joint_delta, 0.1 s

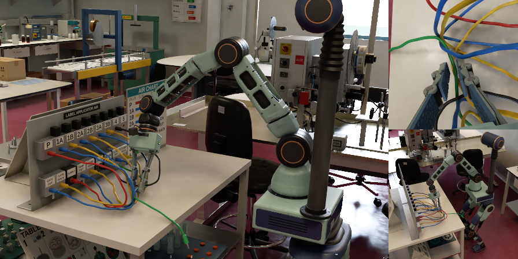R joints -8 32 -4 100 38 59 59, 505 175 67, -10 48 -87, 98 20 0, 17. Torso joints 318. Base. Camera -333 1477 678, 42 -87 -26, -89 -45 3

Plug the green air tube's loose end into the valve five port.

R501499499501502498502483
